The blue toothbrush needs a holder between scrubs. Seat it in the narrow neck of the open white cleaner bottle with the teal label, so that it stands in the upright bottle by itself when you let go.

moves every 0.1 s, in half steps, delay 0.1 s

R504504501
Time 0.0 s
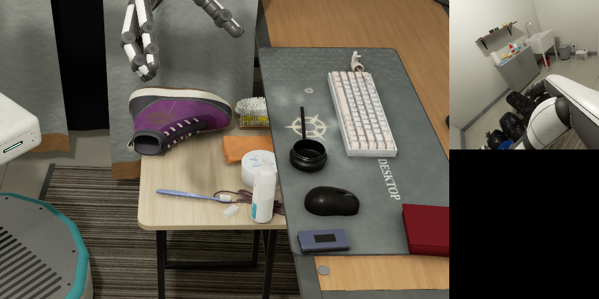C539 R493643499552555435418510443136t521484675i530648677m506649678r482650673l460647646e387599547

Ri499500500m500497500
Ri497500500m500473498r500485502l500497502
Ri494500500m501438479r501441491l502469509
Ri493500499m502424446r502417458l509424494
Rm503446440r503431425l510414454
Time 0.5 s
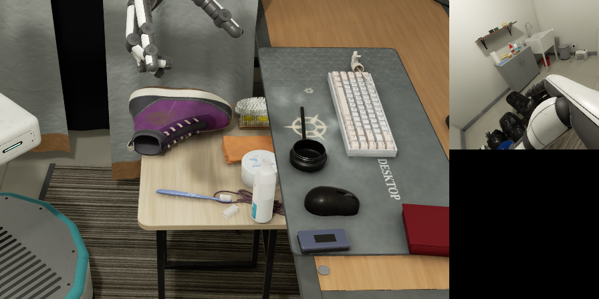C539 R493643499552555435418510443118t521484675i525648677m506600666r483607670l462626654e387599547

Rm502478458r502469435l506446436
Rl501487452
Rm500498491r501500492l499502479
Ri500501500m500500493r501500497l501502491
R506514503501498504500t500506501i500496500m500500495
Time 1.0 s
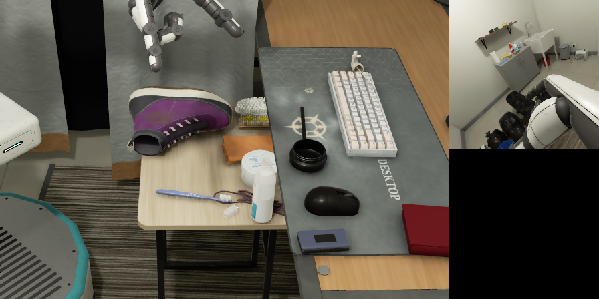C539 R493643499552555435418510443097t521484675i522643678m509562607r486557595l469555587e387599547

R508534510504494511500t500511501i500490500
R513556519505490519500t500513501i500488500
R515570527507486526500t500513500i500489500
R517582532509484528500t499512500i499488500
R518590534511484530500t499512500i499488500
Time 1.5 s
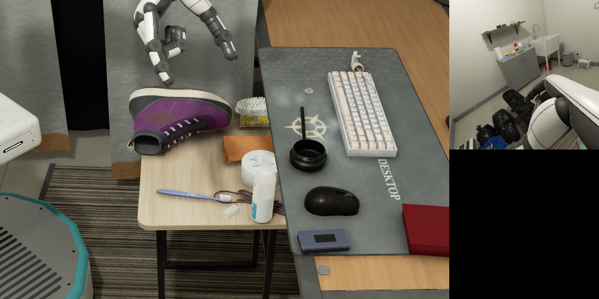C539 R495656504548566442423500437073t522501677i522628678m509562606r486557594l470556584e391600548

R520594536511484530500t500513500i500489500
R519594538511482530500t500512500i500489495
R519594538513482529500t501510499i500488488
R519594538513484529500t500509494i501488481
R519596538513484529500t500510486i502489484
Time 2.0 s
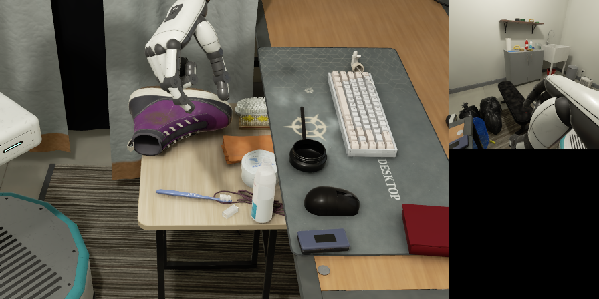C539 R499682515535583455435487425044t522520676i521607669m509562606r486557594l470556584e400605551

R521596539513482527500t501508484i503490491
R520596536514482525500t500503492i502490498
R520594536514484525500t502505491i501494500
R521596539516484523500t502510494i500496500
R521598539516484523500t502511494
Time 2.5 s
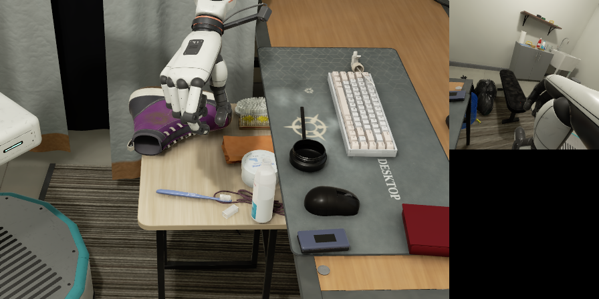C539 R502708526517594469451481415024t523532658i525592657m509562605r486557594l470556584e413614555

R520598536516484523500t501508498
R520598534516484521500t499498500i500498499
R519598532517484519500t500499499i501494498m500500498r500500498l500500499
R519602532519484520500t500500501i500499500m500500501r499500500l500499500
R519602530519486518500t501503499i500499499m500500501l501500500
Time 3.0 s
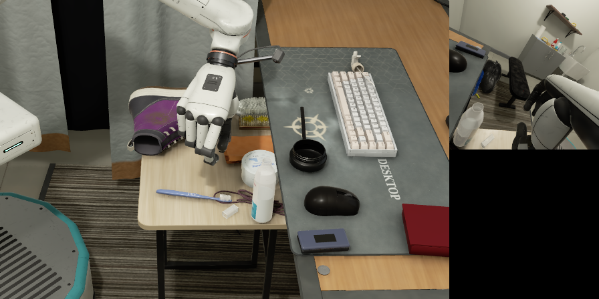C539 R506738538498599486470486406015t524539654i525588656m509562604r486557593l470556584e427631559

R518598526519486518500t501509498i501495498m500500498r500501498l500500498
R514588521519486516500t500503500i499501500m500501500r500500501l500500501
R513576517518490511500i499502501m500500501r500500501l500500501
R512562512515492509500
R509548508511494506500
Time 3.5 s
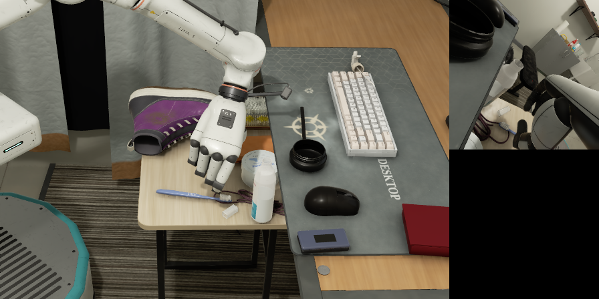C539 R508758544485599499480496402011t524543654i525590656m509562605r486557594l469555585e435643559

R506530503508496503500
R504514501
hold
hold
hold
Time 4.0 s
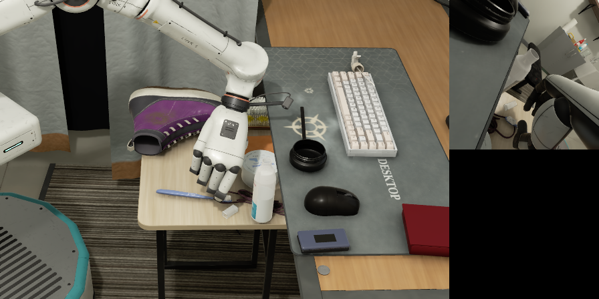C539 R508763545482598503483500401012t524543655i525590656m509561606r486557594l469555585e437647559

hold
R506506501
R508508501
hold
hold
hold
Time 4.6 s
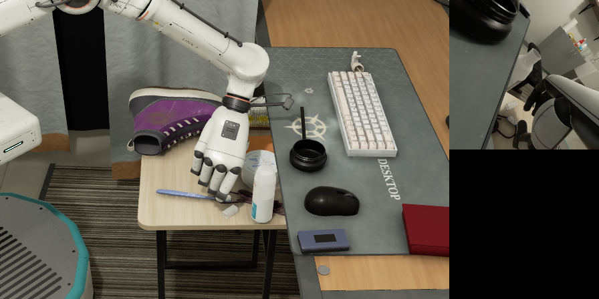C539 R509764545482598503483500401012t524543655i525590656m509561606r486557594l469555585e437648559

R504504501
R506508503
R509510506
R511510508500500498500
R509510508
R507512505
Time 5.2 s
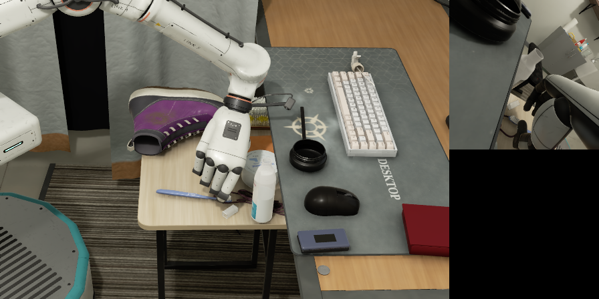C539 R510765546483599503483500401012t524543655i525590656m509561606r486557594l469555585e438649559

R507514505
R507514505
R507514505
R506514503
R504516501
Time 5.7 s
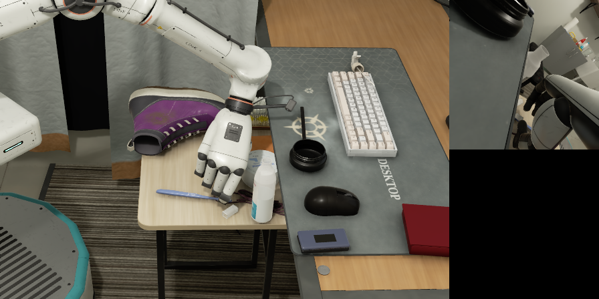C539 R511767547483599503483500401012t524543655i525590656m509561606r486557594l469555585e439652560

R504516501
R504514501
R504514501
R504514501
R502512500
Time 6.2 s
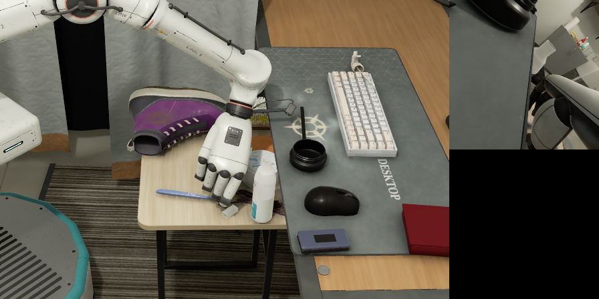C539 R512770547483599503483500401012t524543655i525590656m509561606r486557594l469555585e439654560

hold
hold
hold
Rt500505500i500496500
Ri500495500
Rt500505500i501495500
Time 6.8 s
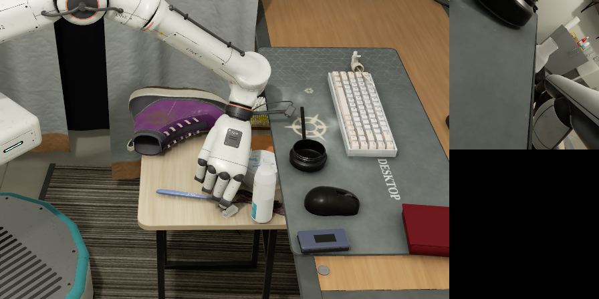C539 R511771547483599503483500401009t524545655i525589657m509561605r486557594l469555585e439654560

Rt500503500i501495500
Ri501495500
Rt500502500i500495500
Rt500503500i500495500
Rt500504500i500495500
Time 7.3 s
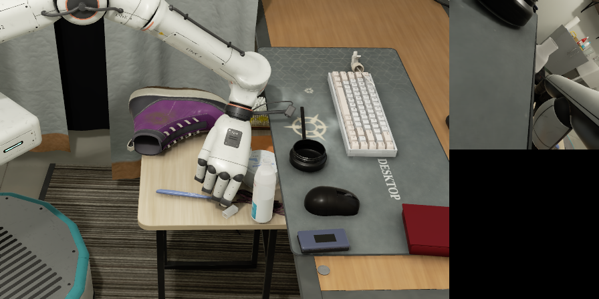C539 R511771547483599503483500401001t524549655i526582657m509561605r486557594l469555585e439654560

Rt500504500i501495500
Rt500500499i500498499
Rt501503497i501495496m500501498r500501498l501500498
Rt501504497m500500496r500500496l501500496
R504500499502500500500t501507497i501494497m500500495r500500496
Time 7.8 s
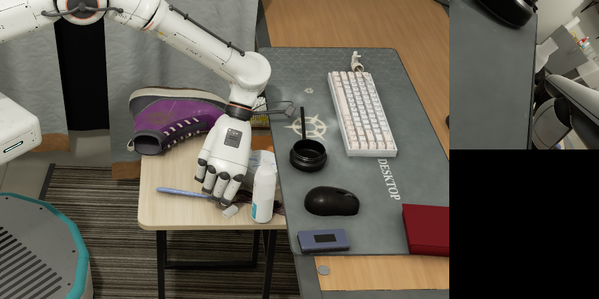C539 R511771547483599503483500401000t524551655i526579657m509561605r486557593l470555584e439654560

R504490499508500501500t500508497i501494498m500500495r500500496l501501496
R505476497516500503500m500500495r500500496l501501496
R505464495522500502500t501509496i502492496m500500496r500501496
R505454493528500503500m500500496r500501496l500501497
R509444496534500502500t501509496i501491495m500500496r500501497l500501497
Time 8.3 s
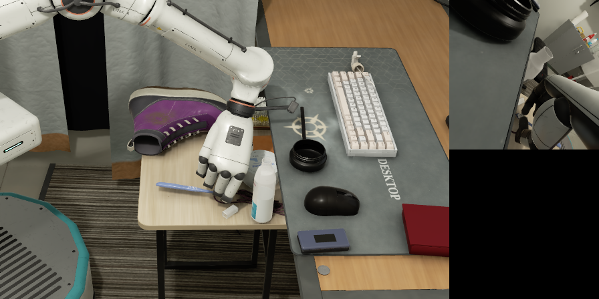C539 R512766547482598513483510402000t524551655i526579657m509562597r486557587l470557578e438649557

R511438496536498501500t501510496i501490495m500501496r500501497l500501497
R513438498537496499500
R514436501538496495500t502511495i502489494m500501497r499501497l500501498
R516434503536494492500
R518432503536492490500
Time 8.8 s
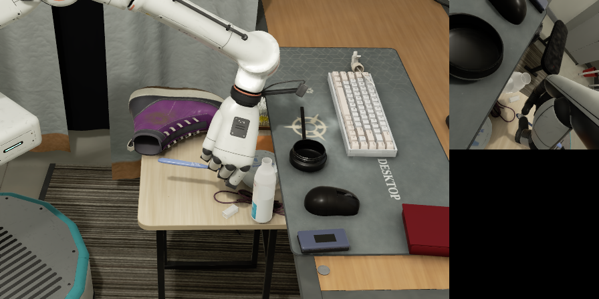C539 R514746549483587546486545412000t524551655i526578658m509563591r486559582l469558574e431634544

R518434503535492488500m500501499r500502498l500501499
R518434501533492484500
R520432502532490481500
R520432502532490481500
R520434502530490481500
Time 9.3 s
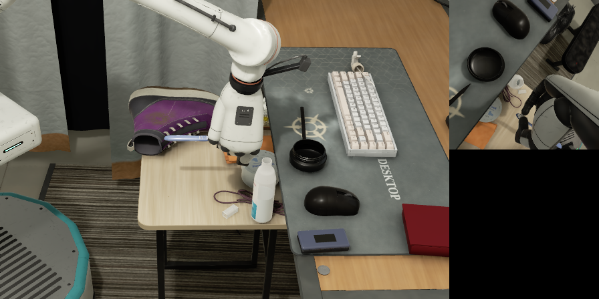C539 R518728551488572568500569427000t524551655i526578658m509564590r486560580l469560572e426626538

R518432499528490479500
R519432497527490474500
R517434495525492474500
R518434491525492474500
R516438489523492472500
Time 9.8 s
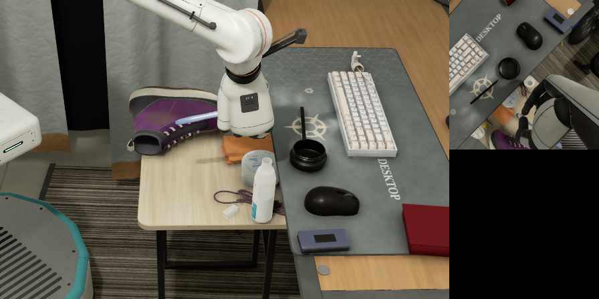C539 R523705551495553585525583450000t524551655i526578658m509564590r486560580l469560572e417618530

R515440486522494469500
R513440486522496469500
R511444484520496469500
R510448479518498469500
R509450475516500466500
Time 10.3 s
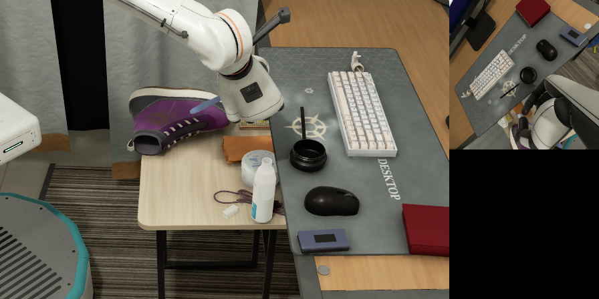C539 R526687548502536593552579468000t524551655i526578658m509564590r486560580l469560572e410613526

R507456475514502466500
R505460472515504464500
R503464470512506466500
R502472470510508465500
R501480472508512465500
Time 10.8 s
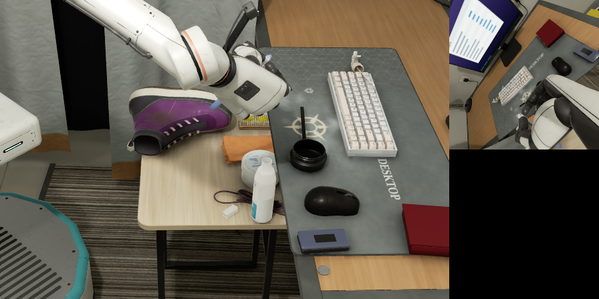C539 R527674541514521597575561476000t524551655i526578658m509564590r486560580l469560572e403609523

R501488474508514467500
R500494478505514470500
R502500478501516472500
R501504482499520473500
R503512486498520475500
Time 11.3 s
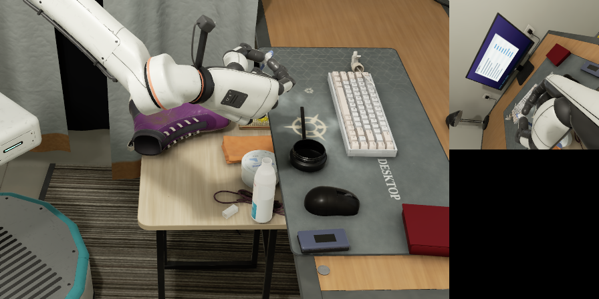C539 R528670534531511594587537467000t524551655i526578658m509564590r486560580l469560572e398606523

R505518493496520479500
R509522498493520480500
R510526502489520484500
R511532506488520486500
R514534511486520487500
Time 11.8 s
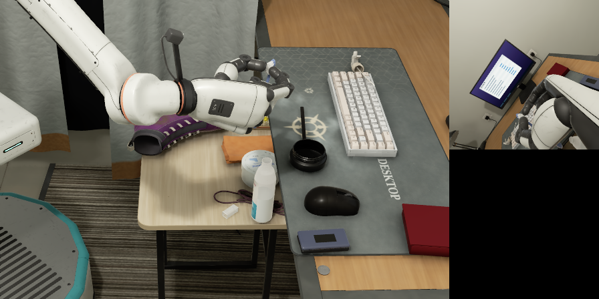C539 R529674532548510587585519451000t524551655i526578658m509564590r486560580l469560572e397605525

R516536513485518491500
R517536515485516495500
R517536515486514497500
R516530515488512498500
R512524512490508498500
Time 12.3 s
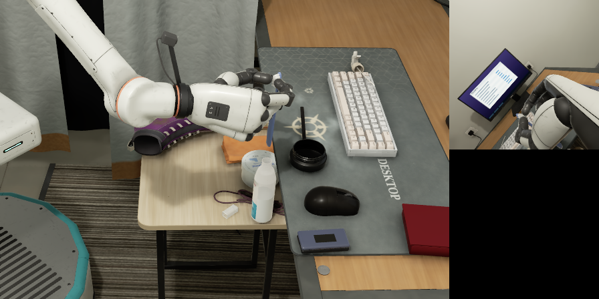C539 R534683535563517576577504436000t524551655i526578658m509564590r486560580l469560572e400606529

R509516508494506501500
R506510503
hold
R504504501500500500500
hold
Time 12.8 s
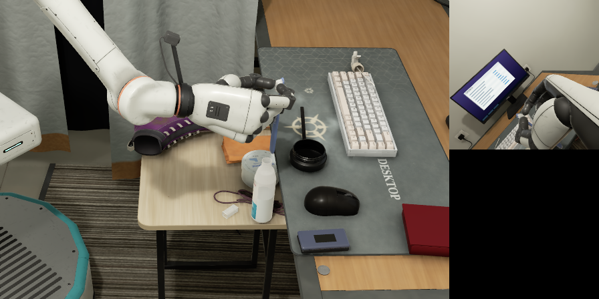C539 R535686536565520573574501433000t524551655i526578658m509564590r486560580l469560572e401606530

hold
R499506496502500498500
R495510493507500497500
R491514492509500498500
R491516492509500498500
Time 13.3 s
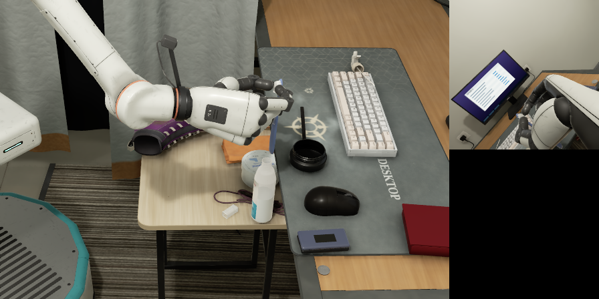C539 R534686535566517573574502433000t524551655i526578658m509564590r486560580l469560572e401606530

R493518495507500497500
R496520497505500497500
R500520498
R502520498
R502520500
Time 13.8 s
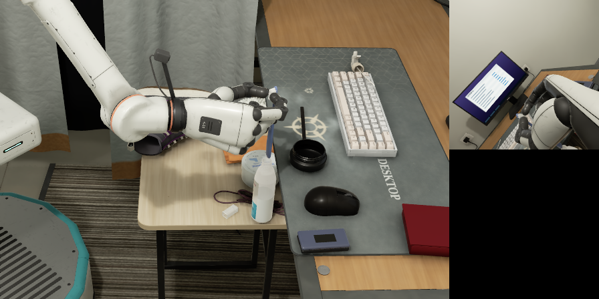C539 R532690534566513574574503433000t524551655i526578658m509564590r486560580l469560572e404608528

R502520500
R504524501
R504530499
R502542500
R502550500
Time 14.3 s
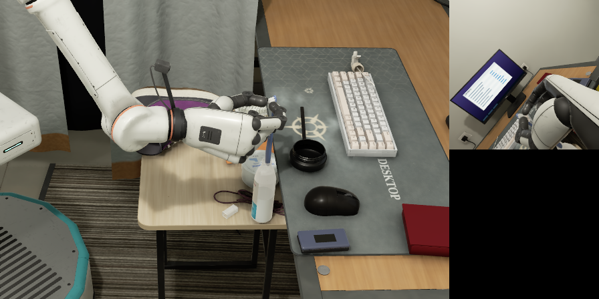C539 R532697534566513574574503433000t524551655i526578658m509564590r486560580l469560572e409612526

R504562501
R504568499
R502572500
R502570500
R502568500
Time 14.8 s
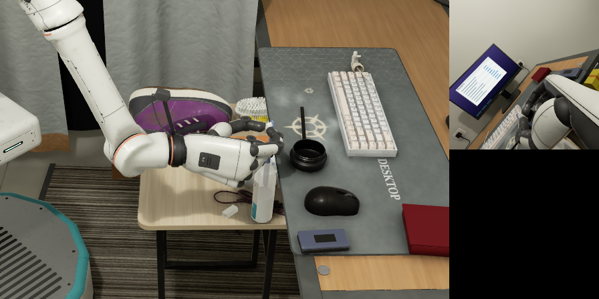C539 R532714534566512574574503433000t524551655i526578658m509564590r486560580l469560572e419622523

R502562500
R502550498
R502542500
R502532500
R504522501500500502500
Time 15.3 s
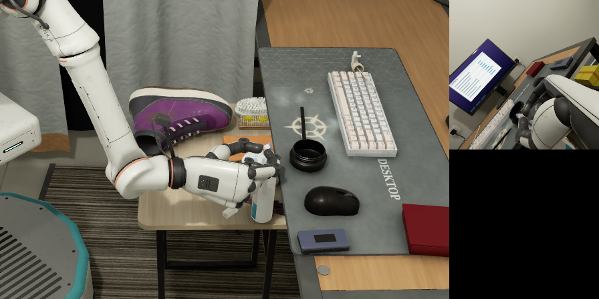C539 R532726534566512574574503433000t524551655i526578658m509564590r486560580l469560572e425630521

R504516499
R502512498
Rt503511495m500500499r500501499
hold
hold
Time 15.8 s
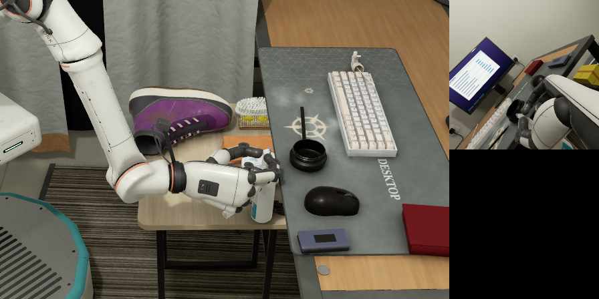C539 R532728534566513574574503433000t525551655i526578657m509564589r486561579l469560572e426632521

Rt501506498i501495497
Rt499500500i500500501m500500501r500499500
Rt500499499i500501500
Rt500498499i500502500
Rt500497500i500503500
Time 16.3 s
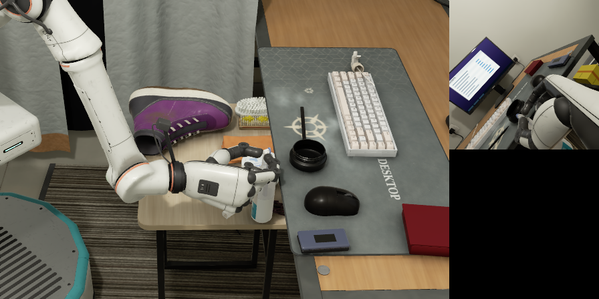C539 R532728534566513574574503433000t525550655i526579658m509564589r486560579l469560572e426632521

Rt500494500i499508499m500499506r500499505l501497503
Rt500493500i499510499m500499508l500498504
Rt500496500m500500508r500498510l501497508
Rm500500508l501500505
Rm500499507r499500505l501500503
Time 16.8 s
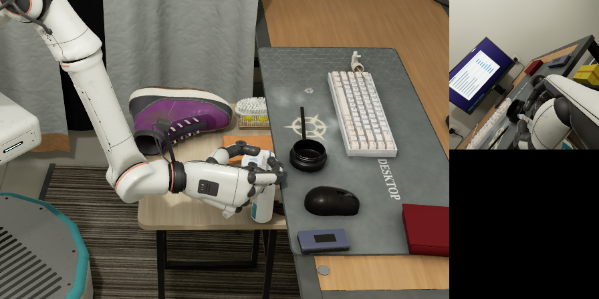C539 R532728534566513574574503433012t524543655i525590657m509563599r486558589l469556580e426632521

Rm500499506r500500503l500500502
Rm499500502r500500503l500500502
R502500500t500495500i499504500m499500501l500500502
R500492498t499489501i498510500m500500501r500499502l501500502
R496480491t499488502i498511502
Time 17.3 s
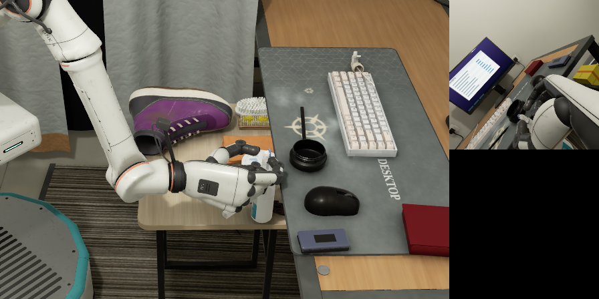C539 R532727534566513574574503433015t524541655i525593657m509562605r486558593l469557582e426632521

R489468484t499492502l501499501
R480456474l500499501
R470448464
R464442455i500501500
R462446454
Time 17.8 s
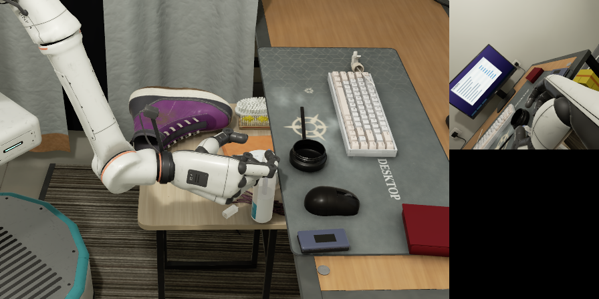C539 R525714526567513573574503433030t523531657i523602659m509562606r486557594l469555584e415620518

R465454457
R472468464
R482482476
R494494489
hold
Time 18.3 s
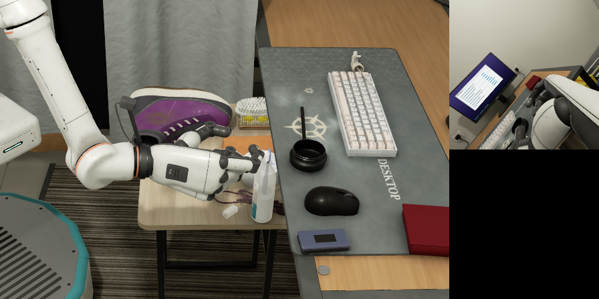C539 R517705518566513574574503433030t523531657i523603659m509562606r486557594l469555584e407614516

hold
hold
hold
hold
hold
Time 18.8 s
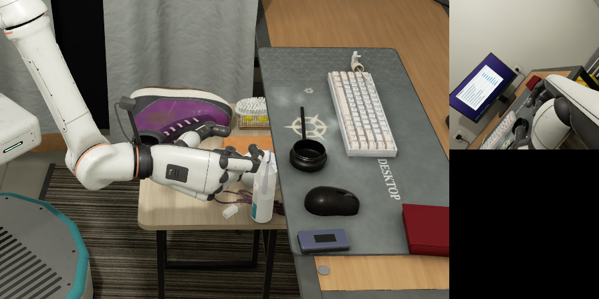C539 R518705518566513574574503433030t523531657i523603659m509562606r486557594l469555584e407614516

hold
hold
hold
hold
hold
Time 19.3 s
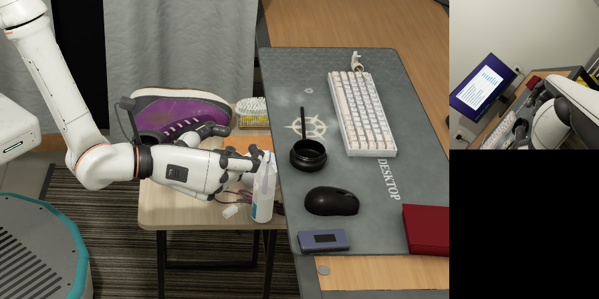C539 R518705518566513574574503433030t523531657i523603659m509562606r486557594l469555584e407614516

done
